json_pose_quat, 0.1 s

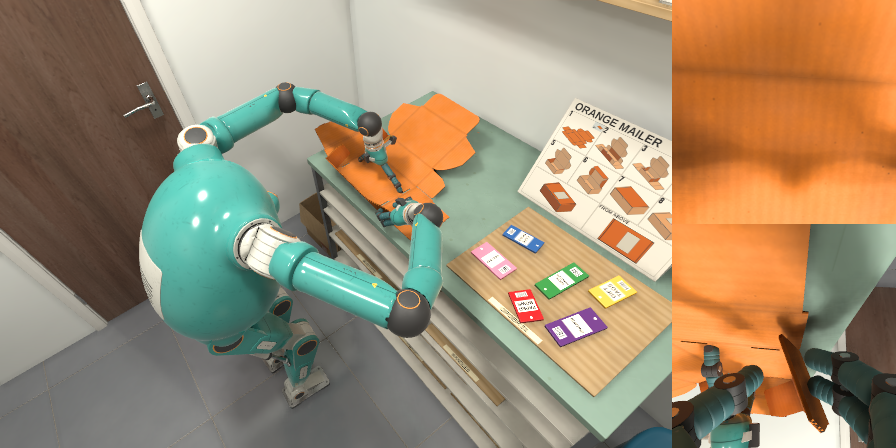R 458 -163 42, 10 79 -61, -99 2 -14, 31, tips 0 -24 145, 12 23 147, -12 25 147. L 558 7 -3, 14 1 -99, -3 -100 -1, 126, tips 0 102 125, 12 -102 129, -12 -104 127. Base. Camera -58 -838 979, 29 59 -75, 82 -56 -12
{"right": {"position": [0.458, -0.163, 0.042], "rotation": [0.356, -0.648, 0.620, 0.261], "gripper": 0.031, "thumb": [0.000, -0.024, 0.145], "index": [0.012, 0.023, 0.147], "middle": [-0.012, 0.025, 0.147]}, "left": {"position": [0.558, 0.007, -0.003], "rotation": [0.004, -0.997, 0.013, -0.071], "gripper": 0.126, "thumb": [0.000, 0.102, 0.125], "index": [0.012, -0.102, 0.129], "middle": [-0.012, -0.104, 0.127]}, "base": [0.000, 0.000, 0.000]}

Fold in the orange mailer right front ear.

{"right": {"position": [0.481, -0.151, 0.060], "rotation": [0.343, -0.654, 0.614, 0.278], "gripper": 0.030, "thumb": [0.000, -0.025, 0.146], "middle": [-0.012, 0.023, 0.147]}, "left": {"position": [0.557, 0.010, -0.020], "rotation": [0.000, -0.998, 0.013, -0.066], "thumb": [0.000, 0.100, 0.126], "middle": [-0.012, -0.098, 0.131]}}
